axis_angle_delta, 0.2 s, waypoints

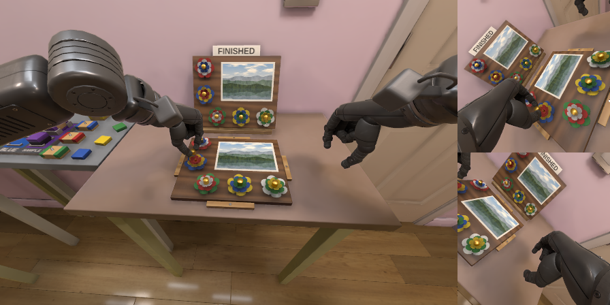R 492 -201 939, 0 0 -100, 97 24 0, 25, tips 15 19 124, 15 75 126, 6 43 74, -10 40 66, -21 39 60. L 521 108 913, 4 -2 -100, -86 51 -4, 1, tips 15 -35 124, 16 -58 125, 7 -44 65, -10 -41 58, -22 -41 52. Base. Head 3 26. Camera 239 4 1169, 73 5 -68, 5 -100 -2

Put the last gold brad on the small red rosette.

right gripper: 2.5; thumb: 0.0 0.0 0.0; middle: 0.0 0.0 -0.1; ring: 0.0 0.0 0.0; little: 0.0 0.0 0.0
left position: 0.0 -0.1 -0.6; gripper: 0.0; thumb: 0.1 -0.7 -0.2; index: 0.1 0.7 -0.2; middle: 0.0 0.0 0.1; ring: 0.0 0.0 0.0; little: 0.0 0.0 0.0
base: 0.0 0.0 0.0
head: 0.1 0.0
